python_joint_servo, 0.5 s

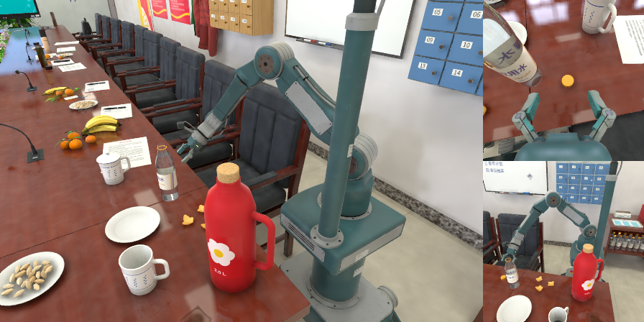R joints -22 43 98 81 42 54, 536 355 102, 11 76 -64, 99 -15 0, 70. Base. Camera -476 666 694, 74 -43 -51, -51 -86 -2
arm.servo_j([-0.389, 0.756, 1.704, 1.422, 0.729, 0.943])
arm.gripper.move(0.070)
base.move(0.000, 0.000, 0.000)

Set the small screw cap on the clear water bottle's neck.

arm.servo_j([-0.398, 0.808, 1.675, 1.452, 0.718, 0.910])
